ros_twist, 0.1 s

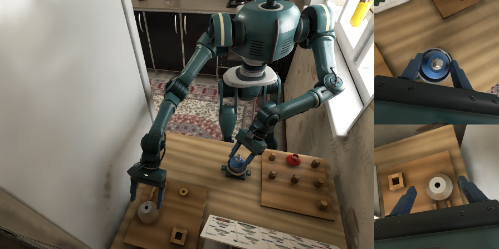R 660 -557 100, 58 -22 -79, -35 -94 0, 88. L 516 -202 80, 32 -50 -80, -85 -52 -1, 57. Base. Camera 987 -394 820, -68 0 -73, 6 100 -6

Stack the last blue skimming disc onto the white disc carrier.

right_twist: {linear: {x: 0.000, y: 0.000, z: 0.000}, angular: {x: 0.00, y: 0.00, z: 0.00}}
right_gripper: {position: 0.088}
left_twist: {linear: {x: 0.001, y: -0.002, z: -0.006}, angular: {x: 0.00, y: 0.00, z: 0.00}}
left_gripper: {position: 0.070}
cmd_vel: {linear: {x: 0.000, y: 0.000}, angular: {z: 0.00}}
